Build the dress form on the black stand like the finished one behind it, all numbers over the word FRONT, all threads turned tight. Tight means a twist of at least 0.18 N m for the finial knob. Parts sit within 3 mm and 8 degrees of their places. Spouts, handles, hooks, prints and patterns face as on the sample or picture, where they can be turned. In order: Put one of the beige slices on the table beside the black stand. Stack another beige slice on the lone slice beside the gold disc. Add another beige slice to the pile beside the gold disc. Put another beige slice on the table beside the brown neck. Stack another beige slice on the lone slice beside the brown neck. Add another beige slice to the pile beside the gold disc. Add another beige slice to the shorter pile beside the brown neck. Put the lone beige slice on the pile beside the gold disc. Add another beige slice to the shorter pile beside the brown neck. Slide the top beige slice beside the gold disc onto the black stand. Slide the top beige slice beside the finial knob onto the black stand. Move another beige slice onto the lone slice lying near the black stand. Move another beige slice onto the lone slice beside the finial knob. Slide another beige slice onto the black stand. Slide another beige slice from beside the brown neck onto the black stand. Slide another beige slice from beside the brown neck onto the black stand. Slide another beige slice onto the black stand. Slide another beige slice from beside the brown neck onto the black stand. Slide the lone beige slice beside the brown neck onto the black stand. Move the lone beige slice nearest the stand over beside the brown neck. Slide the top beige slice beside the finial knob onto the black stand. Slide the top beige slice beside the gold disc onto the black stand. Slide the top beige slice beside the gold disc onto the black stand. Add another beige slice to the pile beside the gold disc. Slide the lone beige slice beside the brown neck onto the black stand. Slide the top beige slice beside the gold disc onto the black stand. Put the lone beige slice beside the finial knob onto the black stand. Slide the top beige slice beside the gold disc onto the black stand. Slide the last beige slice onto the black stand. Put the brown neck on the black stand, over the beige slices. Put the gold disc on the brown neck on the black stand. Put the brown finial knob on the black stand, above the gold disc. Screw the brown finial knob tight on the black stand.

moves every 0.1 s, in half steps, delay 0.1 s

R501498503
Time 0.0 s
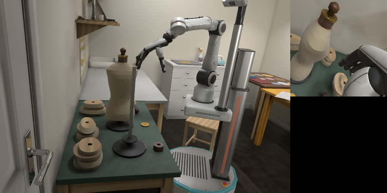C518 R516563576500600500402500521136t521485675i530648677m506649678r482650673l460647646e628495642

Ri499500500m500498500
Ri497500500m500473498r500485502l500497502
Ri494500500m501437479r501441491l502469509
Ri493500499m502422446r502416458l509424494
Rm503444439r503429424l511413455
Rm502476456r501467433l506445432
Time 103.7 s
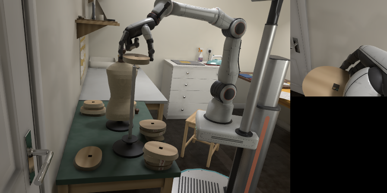C518 R494534488506591458401499485078t522499677i521631678m509564589r486561579l469560572e621494551

R501502503500500500500
R501500503
Rt501545498
R497500503500498500500
R491504501
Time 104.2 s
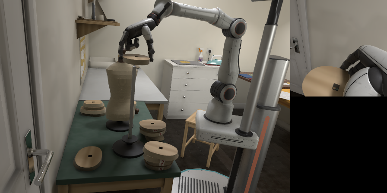C518 R494534488506591458401499485078t522499677i521631678m509564589r486561579l469560572e621494551

R491512501
R497516501
R501520503
R501518503
R501516503
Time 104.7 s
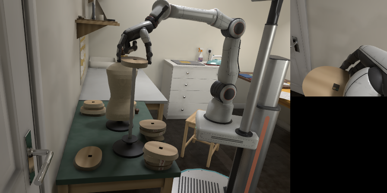C518 R492538488506591458401499484078t522499677i521631678m509564589r486561579l469560572e620495551

R503516503
R503526503
R501540503
R501566503t500544498i504455497
R502586501
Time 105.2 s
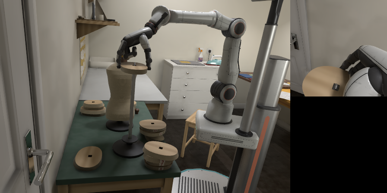C518 R492546488506591458401499484078t522499677i521631678m509564589r486561579l469560572e620495551

R502596501
R501598503
R501598503
R501598503
R501598503
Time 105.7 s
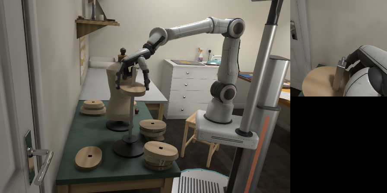C518 R492569488506591458401500484078t520498677i522631678m509564589r486561579l469560572e618495550

R501596503
R501598503t503545499i502456497
R501596503
R501598503
R501598503
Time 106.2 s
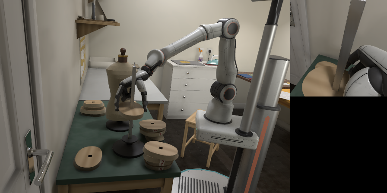C518 R492598488507591458401500484078t521498677i521631678m509564589r486561579l469560572e609496548

R501592503
R501586503
R501578503
R501566503
R501546503
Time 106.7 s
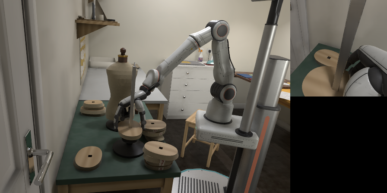C518 R492621488507591458401500484078t521498677i521631678m509564589r486561579l469560572e595500545

R501526503
R502512501
R502504501
hold
R500500500
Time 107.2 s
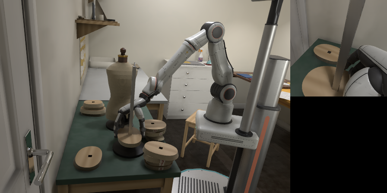C518 R492631488506591458401500484078t522498677i521631678m509564589r486561579l469560572e590502543

hold
hold
R502498501
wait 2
Rt499545498
Rt499532501i502469500
R502500501t500509501i501491501
R499500502497500501500t500499500i500501500
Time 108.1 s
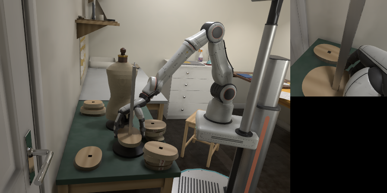C518 R492631488506591458401500484078t522498677i521631678m509564589r486561579l469560572e590502543

R502500501496500500500t500499500i500501500
R502498501t499499500i499502500
R500496500496500500500t500499500i500502500
R501490503t500495500i500508500m500499503r500499502l500499502
R501472509t499489498i500512499m500499508r500498506l501497504
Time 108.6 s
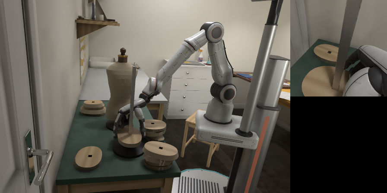C518 R492632488506590456401499484083t522495676i521634678m509564589r486561579l469560572e589502544

R504452517498502499500t499490499i500511499m500497511r500498505l501497508
R518438539499508497500t499495499m500499510r500498509l501499504
R533434559502516494500m500500507r500500506l500500502
R544440576502522494500m500501504r499500505l500500502
R550452583503526493500m500500503r500500503l500500504
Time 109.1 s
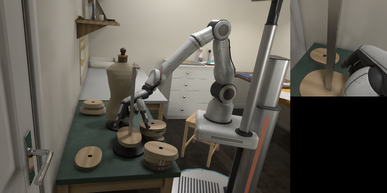C518 R495620496505589455400501491098t521484675i521646677m509561602r486558589l469557579e602497548

R556460585503528493500r500500503l500500502
R556462585503528493500r500499502l501500502
R555464587502528494500r500499502l501500502
R552466590504530495500
R547470592505532493500l500499502
